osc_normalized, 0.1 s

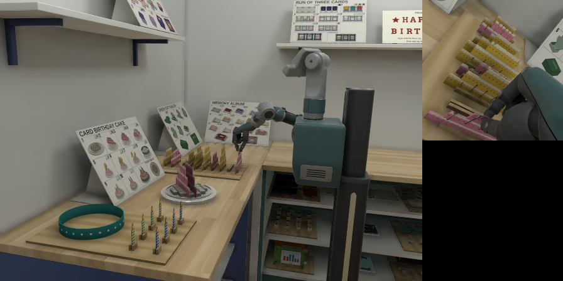R 369 -341 118, 7 -1 -100, 99 -11 7, 0, tips 15 39 125, 16 53 126, 7 44 74, -10 40 66, -21 39 60. Base. Camera 84 1333 504, 24 -95 -20, -97 -25 2

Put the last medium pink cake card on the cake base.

[0.000, 0.000, 0.000, 0.000, 0.000, 0.000, 1.00, -0.006, 0.009, 0.000, 0.000, 0.000, 0.000, 0.000, 0.000, -0.006, 0.000, 0.000, -0.006, 0.006, 0.000, -0.006, 0.000, 0.000, 0.000]
